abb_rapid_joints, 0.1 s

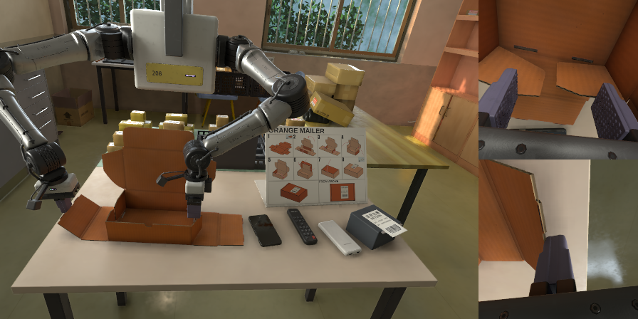R joints 79 49 -119 97 84 -55 -134, 456 -288 859, -10 8 -99, 7 -99 -9, 0. L joints 82 26 -118 99 75 -60 -12, 467 105 885, 1 0 -100, -100 2 -1, 82. Torso joints 434. Base. Camera 1216 138 1436, -88 11 -45, 7 99 9
T_ROB_R: MoveAbsJ [78.6,48.8,-118.6,97.5,84.3,-54.5,-133.9], vmax, fine, tool0;
T_ROB_R: g_MoveTo 0.0;
T_ROB_L: MoveAbsJ [81.5,25.9,-118.1,99.2,75.3,-60.4,-12.0], vmax, fine, tool0;
T_ROB_L: g_MoveTo 81.5;
Set_torso [433.8];
Set_base [0.0,0.0,0.0];

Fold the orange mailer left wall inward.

T_ROB_R: MoveAbsJ [77.8,50.1,-117.1,101.7,81.5,-46.6,-130.5], vmax, fine, tool0;
T_ROB_L: MoveAbsJ [80.9,25.9,-118.3,98.8,75.2,-59.8,-12.5], vmax, fine, tool0;
T_ROB_L: g_MoveTo 82.0;
Set_torso [432.1];
Set_base [0.1,-0.1,0.0];
